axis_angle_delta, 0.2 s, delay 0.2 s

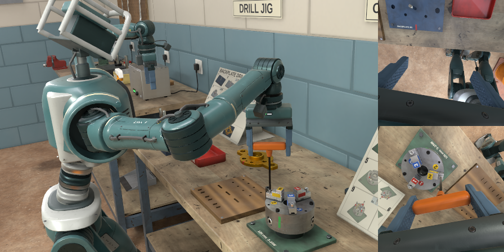R 464 -333 232, 0 1 -100, -90 43 0, 83. L 269 318 312, 0 0 -100, 0 -100 0, 110. Base. Camera 48 -1234 628, 22 93 -31, 97 -25 -7

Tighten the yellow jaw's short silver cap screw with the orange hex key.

right position: 0.0 0.0 0.0; rotation: 0.00 0.01 -1.00 56.4; gripper: 7.3
left position: 0.0 0.0 0.0
base: 0.0 0.0 0.0
